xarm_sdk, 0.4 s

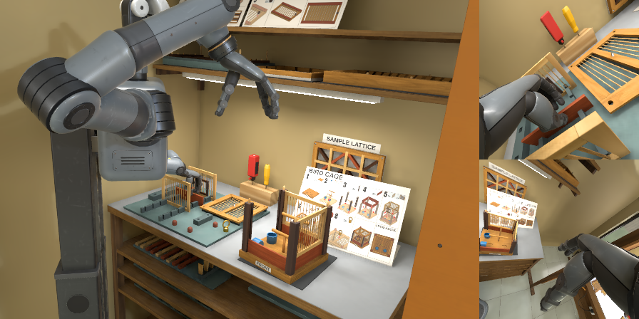R 301 -241 1441, 0 0 -100, 100 0 0, 96, tips 17 -13 122, 29 106 123, 6 107 125, -18 107 121. L 282 612 904, 10 7 -99, -78 -61 -12, 17, tips 16 -30 123, 25 -64 124, 6 -64 124, -13 -40 66. Camera 94 -1092 1588, 22 93 -29, 98 -21 6
right.set_servo_cartesian([301.1, -241.0, 1440.6, -180.0, 0.0, 90.0])
right.set_gripper_position(850)
right.move_thumb(16.9, -12.7, 121.9)
right.move_index(29.1, 106.0, 123.5)
right.move_middle(5.6, 107.0, 124.6)
right.move_ring(-18.0, 106.8, 121.1)
left.set_servo_cartesian([281.6, 612.2, 904.5, -172.9, -0.3, -52.1])
left.set_gripper_position(153)
left.move_thumb(16.4, -30.1, 123.4)
left.move_index(25.1, -64.1, 124.3)
left.move_middle(5.6, -63.6, 124.4)
left.move_ring(-13.1, -39.8, 66.2)

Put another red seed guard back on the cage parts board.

right.set_servo_cartesian([301.0, -241.3, 1440.5, -180.0, 0.0, 90.1])
right.move_thumb(16.8, -12.7, 121.9)
right.move_index(29.1, 105.9, 123.5)
left.set_servo_cartesian([288.3, 593.2, 955.3, -172.8, -0.2, -58.0])
left.set_gripper_position(156)
left.move_thumb(16.5, -29.8, 123.4)
left.move_index(24.7, -64.3, 124.3)
left.move_middle(5.6, -64.0, 124.3)
left.move_ring(-12.9, -40.1, 66.1)
